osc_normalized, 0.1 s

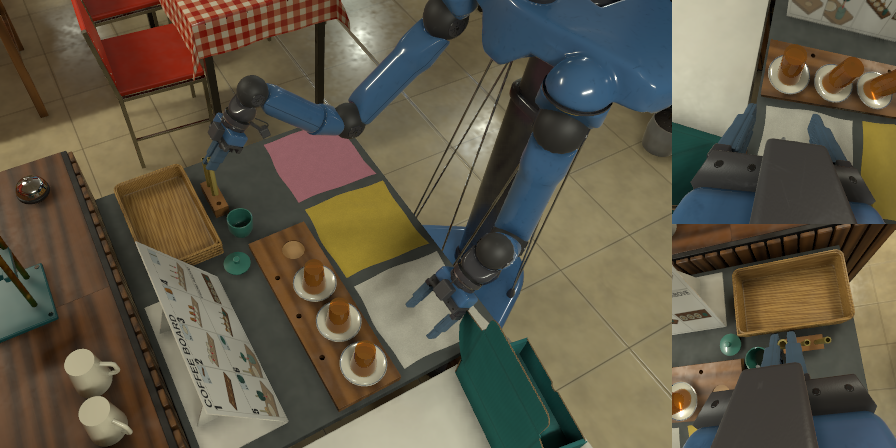R 722 -246 997, 59 2 -81, 3 -100 0, 11. L 461 349 951, 65 0 -76, 0 -100 1, 75. Base. Camera 949 785 2130, -30 -51 -81, -88 47 3

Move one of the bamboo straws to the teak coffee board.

[0.000, 0.000, 0.018, 0.000, 0.000, 0.000, 0.83, -0.034, 0.004, 0.003, 0.003, -0.014, 0.000, -0.60, 0.000, 0.000, 0.000]
